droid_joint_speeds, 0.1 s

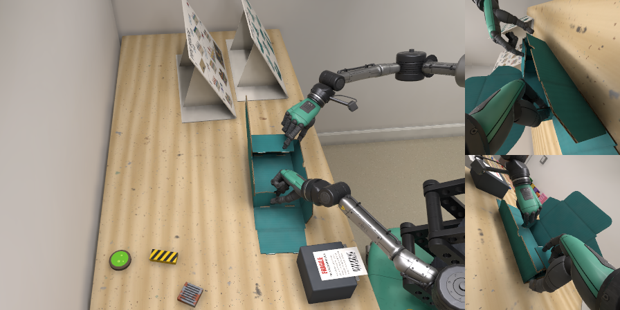R joints 69 38 -59 91 81 -43 -25, 620 -35 72, 26 26 -93, 45 82 35, 47, tips 15 5 125, 16 89 126, 6 43 74, -10 40 66, -21 39 59. L joints 67 53 -65 100 54 -35 -35, 644 167 39, 65 17 -74, -31 95 -6, 0, tips 16 -37 124, 17 -49 125, 6 -45 62, -10 -43 56, -22 -41 51. Torso joints 186. Base. Camera 608 916 1001, 14 -67 -73, -97 -23 2

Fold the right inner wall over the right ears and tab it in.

[-0.02, -0.14, 0.11, -0.32, 0.47, -0.13, -0.80, 0.55, 0.000, 0.000, 0.000, 0.000, 0.000, 0.000, 0.000, 0.000, 0.000, 0.000, 0.000, 0.000, 0.000, 0.000, 0.000, 0.00, 0.00, 0.00, -0.01, 0.01, 0.01, -0.01, 1.00, 0.000, 0.000, 0.000, 0.000, 0.000, 0.000, 0.000, 0.000, 0.000, 0.000, 0.000, 0.000, 0.000, 0.000, 0.000, 0.000, 0.000, 0.000, 0.00]
